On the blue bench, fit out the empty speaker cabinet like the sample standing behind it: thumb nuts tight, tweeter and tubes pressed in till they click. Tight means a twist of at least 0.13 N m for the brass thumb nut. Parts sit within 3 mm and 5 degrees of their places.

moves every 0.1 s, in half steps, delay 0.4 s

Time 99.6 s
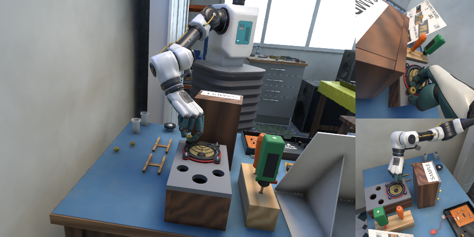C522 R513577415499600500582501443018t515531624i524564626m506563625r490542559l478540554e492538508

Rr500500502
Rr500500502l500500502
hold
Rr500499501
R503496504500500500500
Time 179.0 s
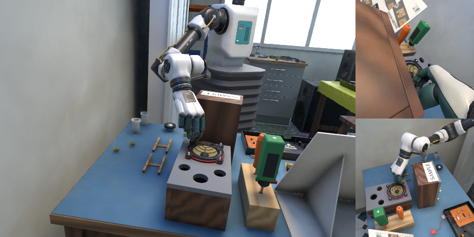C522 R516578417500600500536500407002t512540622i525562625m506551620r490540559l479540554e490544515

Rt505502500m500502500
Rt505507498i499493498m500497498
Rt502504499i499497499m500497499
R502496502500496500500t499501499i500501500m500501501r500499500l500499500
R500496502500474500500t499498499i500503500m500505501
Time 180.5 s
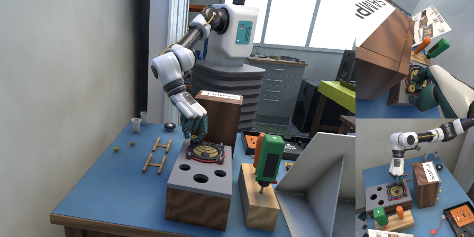C522 R516578416499600500587501450017t513533623i524566626m506563625r491541557l478541551e494538506

hold
hold
Ri500497499
Rt501499500i500496499r500500502l501499502
R501498504500502500500t502503500i500495499m500498500r500500509l501498508
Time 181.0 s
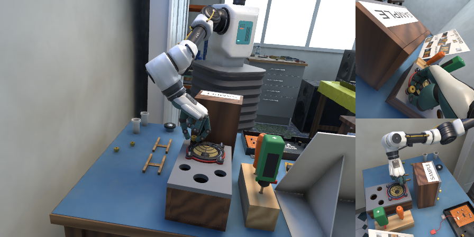C522 R516577416500600500599500484016t513533623i524565625m506563625r491541557l478541551e505531494

R501498504500504500500t503518494i498488497m500491497r499500507l501499506
R501498504498524500500t505534484i497480493m499484492r499501502l500500502
R499496504498554502500t506539477i496476490m499481490r500500497l501500498
R499496506498578502500t505531484i496480492m499487494r500500497l501501498
R503496506500588500500t505528486i496479492m499489495r500500497l501501498
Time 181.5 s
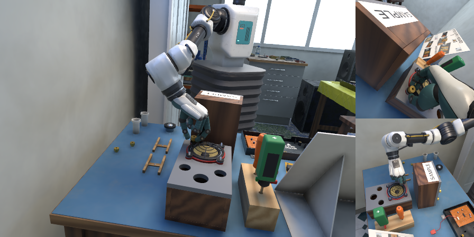C522 R516578416500600500599500483015t514534623i524564626m506562625r491540562l479539556e505531494

R505494507500594498500t508521490i496481493m498496498l500500498
R505496505498598498500t508516493i497483494r500501497l500500498
R507496503498598500500t508510496i497487496m501500500l500500498
R507496503498594500500t508505498i497489497m501502501r500501498l500501498
R506496501500570500500t507503500i498491498m501504502r500501498
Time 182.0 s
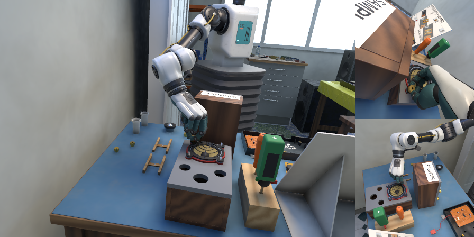C522 R516578416499600501578501437001t511542621i525563625m505552621r490541560l479540555e494539506

R506496501500536500500t507503500i498493498m500505502l500501499
R504496499500510500500t506503500r500501499l500501499
Rr499501499
Rt505506498
Rt503504499i499497499
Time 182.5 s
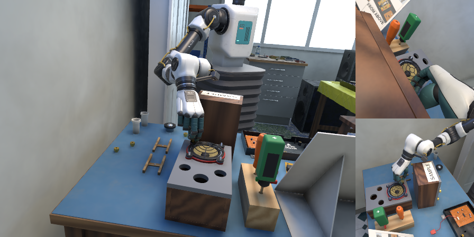C522 R516578417500600500520500402005t513538623i524563626m506553622r490542557l478541552e493547517

R504498501500496500500t500501500i500499500r501500500
R504498501500482500500t500498500i500502500m500501500
R502498502502450500500t500497500i500503500m500503500
R500498502502422500500
R500496500500406500500m500502500
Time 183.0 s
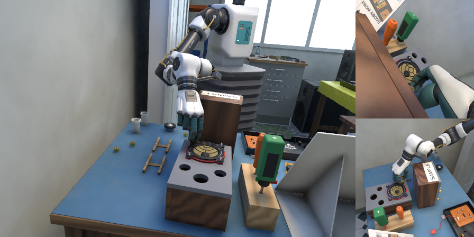C522 R516577416500600500518500402009t514536623i524562625m506557623r490543556l478542551e494548516

R498496500500404500500i500499500
R500494500500404500500i500499500
R500494500500408500500
R502496500500410500500
R502496502500428498500
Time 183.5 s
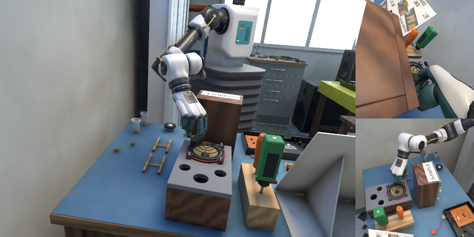C522 R516578416499600500564501423014t514533623i524565626m506560623r491543556l478542551e490542513

R503496506500458498500i500497499
hold
hold
hold
R501496504500502502500t501501501i499499500m500504502r499498510l501497509
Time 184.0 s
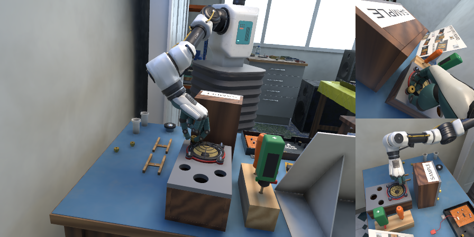C522 R516578415501600500598500481014t514533623i524565626m506560623r491543556l478542551e503533496

R501496504500508502500t502508498i499494498m500499500r499498509l501497508
R501496504500536502500t504524491i498486496m500491497r499499505l500499505
R499496504498564500500t506537479i497479491m499482491r500501498l500501498
R501494506498584500500t505533481m499485492r500500497
R503494506498590498500t505531483i495478491m500488494r500500497
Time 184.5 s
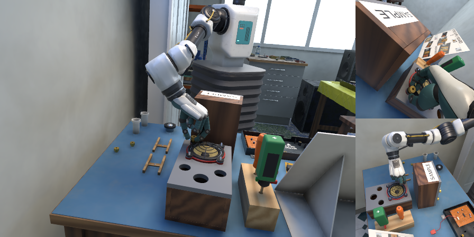C522 R516578416500600500599500483015t514533624i524565625m506562624r490541561l479540555e505532495

R507494505498596498500t506525488m501499501r500500497l501501498
R507494503500596500500t508525488i495479493l501501498
R509494502500598500500t506522490i498481494m500503503r500501497l500501498
R508494500500588500500t505517493i499483495m501507504l500500498
R508494498498556500500t505511496i498487496m501510505r500501497l500500498
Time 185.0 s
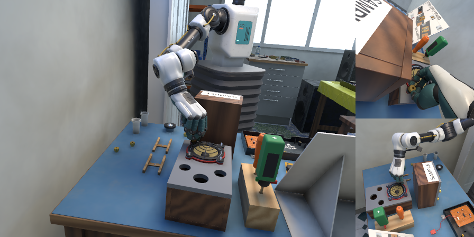C522 R516578416499600500574500432000t512542621i524564625m505550619r490541561l479540555e492539508

Rt506506498i497490497m501511505l500501498
R504496497500504500500t506503500i497492498m501513506r500501498
Rt505501500i498494498
Rt504501500i498495499m501508503r500501500
Rt501502499i500499500m500496498
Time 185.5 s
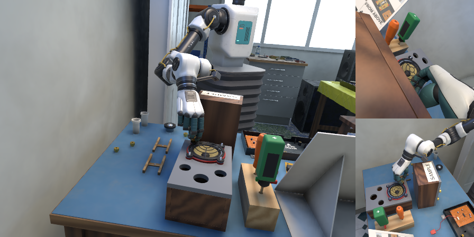C522 R516578417500600500519500402002t512540622i525563626m506550621r490542557l479541552e493548517

Rt500502499i501502500m499491496r500499500
Rt500500499i501504500m499494497r500499500
Rt500498499i501506500m499500498
Rt501493500i500505500m500507500r500499502l501498502
Rt502492501i499502500m501509502r500499506l500499502
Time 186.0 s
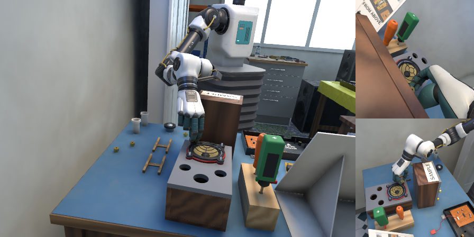C522 R517577416500600500518500402010t513536624i524562626m507560625r490543556l478542551e494548516

Rr500499505l501498506
Ri499500500m500504502l500500504
Rm500502501r500500502l500499503
Rr500500502l500500502
hold
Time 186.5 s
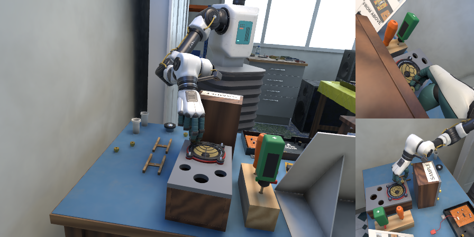C522 R517577416500600500518500402021t514529624i524567625m506563624r490541559l478541553e494548516

Rm500501500r500500502l500500502
Rr500500502
R503496504
R507496503r500500502l501500501
R509496502l501499501
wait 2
R502498502
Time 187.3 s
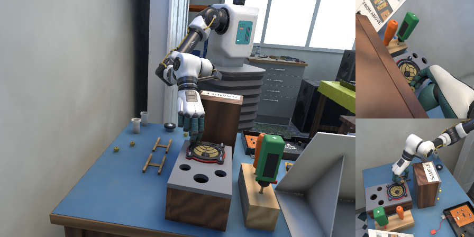C522 R517577416500600500518500402024t514527624i523566625m506566625r490541565l478540559e494548516

hold
Rt501502500i501499500m500498500
R500498502500474500500t501505499i500499500
R500498502500438500500t502515497i499494499m500493498r500500498l500501498
R498496502500412500500t503524492i498489497m500489496r500500497l500500497
R498496500500406500500t500497501i500501500m500501500r499500500l500500499
R500494500500404500500t499492502i501503501m500504502l500500502
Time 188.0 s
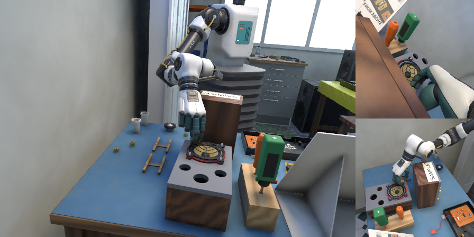C522 R518577416500600500518500402024t515527624i523566625m506566625r490541566l479539560e495549516

R502494498500406500500t497490502i501504501m500506502l500500502
R502494500500410500500t498495501i501502501m500503501r500500501
R502496500500414500500t499499500i500500501
R503496504500436500500t500501500i500499500
R505496503500466500500
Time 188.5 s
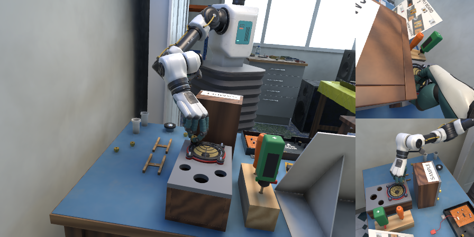C522 R517578416499600500573501432016t516533624i523564625m506563624r490540565l479539558e492540510

hold
hold
hold
Rm500501501
Rt500505500i500495500m500496501
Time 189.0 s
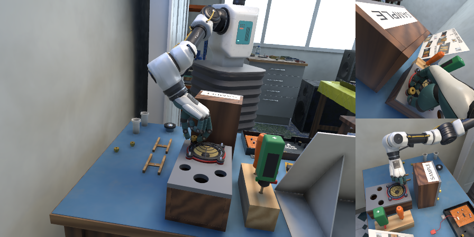C522 R517578416500600500599500483021t515528624i524565626m506564625r490540566l479539559e505532495

R501496504500502500500m500496500
R501498504500514500500t500502500i500499500m500499500
R499498504498542500500t501513496i499494498m500494497r500500499l500500499
R499496506498570500500t502514495i499493497m500494497r500500497l501500497
R500496508500588500500t501512496i499493498
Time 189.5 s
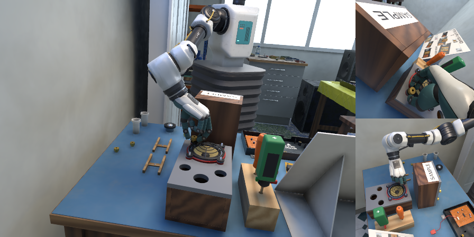C522 R517577416500600500599500483017t515530625i524562626m506563626r490540566l479539559e505532495

R503494506500594498500t503514496i498490497m499494498r500500497
R505494505498596500500t504516494i497488496m499492497r500500497l501501498
R505494505498598500500t505518493m499491496l501500498
R505494503498600500500i498488496r500500497l500500498
R505494503498580498500t506516494m500493497r500500497l500500498
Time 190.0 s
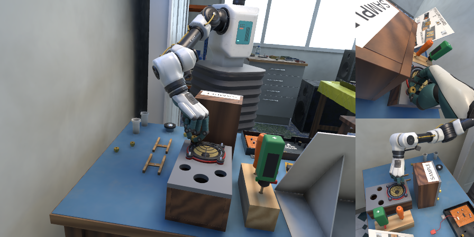C522 R517578416499600501581501441009t513536623i524561625m506560624r490540563l479539557e495539506

R504494501498544500500t506514495i498489496m501495498l500500498
R504494501t506512496i498491497m501496499r500501497l500501498
Rt506510497i498492497m500497499l500501498
R504494501500500500500t506508498i498493498m500498500
Rt506507498i498494498m500499499r500501499l500501499
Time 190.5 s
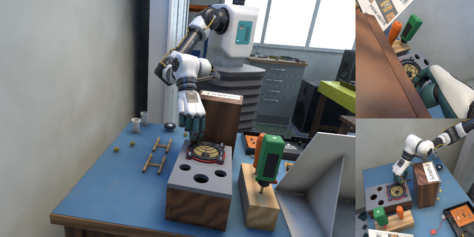C522 R517578417500600500520500402007t512537623i524560625m505557623r490540559l479540554e493548516

Rt506506499m500499500l500501499
Rt504504499i499496499
R504494501500498500500t501501500i500499500m500499500l500499500
R502496502500488500500t499499500i500501500m500501500r500499500
R502496502502458500500t500497500i500503500m500504500
